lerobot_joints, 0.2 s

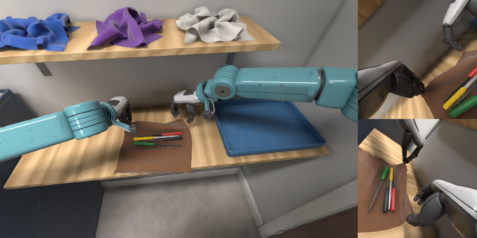R joints 96 35 -102 93 76 -35 15, 570 -69 58, 5 6 -100, 63 77 8, 39, tips 15 19 124, 21 73 126, 4 74 126. L joints 76 40 -81 116 23 -74 74, 560 124 76, 24 -2 -97, -97 10 -24, 0, tips 16 -40 125, 22 -52 126, 4 -47 124. Torso joints 257. Base. Camera 167 -9 490, 67 -8 -74, -12 -99 0
{"right_j1.pos": 95.8, "right_j2.pos": 34.6, "right_j3.pos": -101.7, "right_j4.pos": 93.2, "right_j5.pos": 75.8, "right_j6.pos": -35.5, "right_j7.pos": 14.7, "right_grip.pos": 41, "right_thumb_x.pos": 15.3, "right_thumb_y.pos": 19.4, "right_thumb_z.pos": 124.3, "right_index_x.pos": 21.3, "right_index_y.pos": 73.4, "right_index_z.pos": 125.6, "right_middle_x.pos": 4.2, "right_middle_y.pos": 73.9, "right_middle_z.pos": 125.6, "left_j1.pos": 76.4, "left_j2.pos": 40.3, "left_j3.pos": -81.0, "left_j4.pos": 115.8, "left_j5.pos": 23.1, "left_j6.pos": -74.4, "left_j7.pos": 74.0, "left_grip.pos": 0, "left_thumb_x.pos": 15.9, "left_thumb_y.pos": -40.4, "left_thumb_z.pos": 125.3, "left_index_x.pos": 22.2, "left_index_y.pos": -51.6, "left_index_z.pos": 126.1, "left_middle_x.pos": 4.3, "left_middle_y.pos": -47.5, "left_middle_z.pos": 123.8, "t1.pos": 257.1, "forward.pos": 0.0, "left.pos": 0.0, "turn_left.pos": 0.0}

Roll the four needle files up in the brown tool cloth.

{"right_j1.pos": 95.7, "right_j2.pos": 32.2, "right_j3.pos": -101.6, "right_j4.pos": 87.0, "right_j5.pos": 90.6, "right_j6.pos": -35.4, "right_j7.pos": -6.1, "right_grip.pos": 41, "right_thumb_x.pos": 15.5, "right_thumb_y.pos": 19.6, "right_thumb_z.pos": 124.3, "right_index_x.pos": 21.2, "right_index_y.pos": 74.2, "right_index_z.pos": 125.5, "right_middle_x.pos": 4.2, "right_middle_y.pos": 74.0, "right_middle_z.pos": 125.8, "left_j1.pos": 76.3, "left_j2.pos": 40.3, "left_j3.pos": -81.0, "left_j4.pos": 115.8, "left_j5.pos": 23.1, "left_j6.pos": -74.4, "left_j7.pos": 74.0, "left_grip.pos": 0, "left_thumb_x.pos": 17.9, "left_thumb_y.pos": -70.0, "left_thumb_z.pos": 111.5, "left_index_x.pos": 18.8, "left_index_y.pos": -32.0, "left_index_z.pos": 117.0, "left_middle_x.pos": 4.8, "left_middle_y.pos": -41.4, "left_middle_z.pos": 120.5, "t1.pos": 257.3, "forward.pos": -0.1, "left.pos": -0.3, "turn_left.pos": 0.0}
